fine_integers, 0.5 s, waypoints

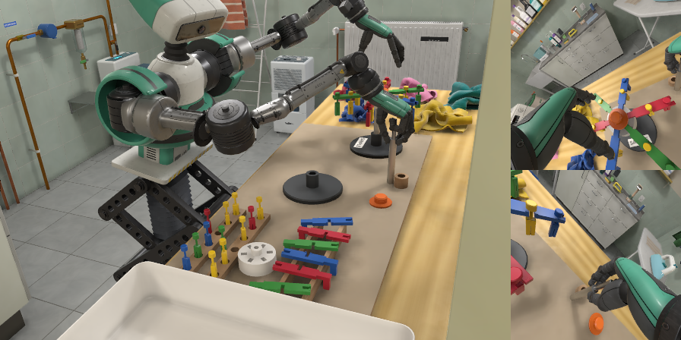R 657 42 138, 0 0 -100, 97 26 0, 10, tips 16 34 124, 24 58 125, 6 59 125, -10 40 61, -21 40 55. L 562 274 266, 0 -1 -100, -98 -18 0, 96, tips 15 12 123, 21 -106 124, 4 -106 125, -13 -107 122, -28 -104 102. Base. Camera 851 -1135 640, -40 80 -44, 91 42 -7
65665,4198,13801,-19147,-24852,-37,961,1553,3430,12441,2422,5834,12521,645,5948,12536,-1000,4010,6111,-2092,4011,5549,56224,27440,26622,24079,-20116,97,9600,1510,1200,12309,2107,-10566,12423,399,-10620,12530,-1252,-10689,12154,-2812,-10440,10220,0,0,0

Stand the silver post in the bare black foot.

65655,4168,16875,-19147,-24848,-37,0,1657,4695,12034,2269,5286,12336,547,5248,12237,-997,4051,5767,-2148,4117,5148,56227,27436,26619,24080,-20117,96,9600,1510,1200,12309,2107,-10566,12423,399,-10620,12530,-1252,-10689,12154,-2812,-10440,10220,5,4,0
